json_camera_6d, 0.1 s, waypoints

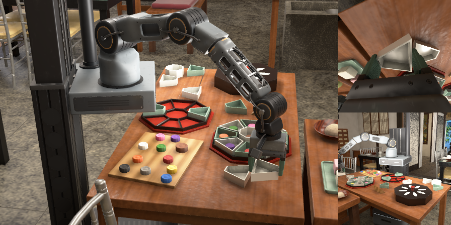R 279 157 1432, 3 91 41, -95 -10 29, 73. Base. Camera 834, -2 -91 -42
{"arm": {"position": [0.279, 0.157, 1.432], "rotation": [-0.307, 0.401, -0.863, -0.952, -0.105, 0.289], "gripper": 0.073}, "base": [0.000, 0.000, 0.000]}

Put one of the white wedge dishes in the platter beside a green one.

{"arm": {"position": [0.269, 0.132, 1.455], "rotation": [-0.421, 0.385, -0.822, -0.907, -0.156, 0.391], "gripper": 0.067}, "base": [0.000, 0.000, 0.001]}
